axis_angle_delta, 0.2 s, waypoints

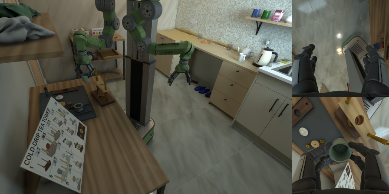R 412 -110 247, 2 0 -100, -51 86 -1, 40, tips 19 -28 146, 18 28 146, -18 29 146, -18 -30 146. L 53 464 237, 0 0 -100, 67 -74 0, 126, tips 18 74 147, 18 -74 147, -18 -74 147, -18 74 147. Base. Camera 1052 777 791, -71 -42 -57, -54 84 7

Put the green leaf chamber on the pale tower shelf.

right position: -4.9 1.5 1.7; rotation: -0.29 0.96 0.04 0.5; gripper: 2.6; thumb: 0.0 0.9 -0.2; index: 0.0 -1.1 -0.3; middle: 0.0 -1.5 -0.4; ring: 0.0 1.5 -0.4
left position: 0.0 0.0 0.0; rotation: 0.39 -0.92 0.06 0.1
base: 0.0 0.0 0.0
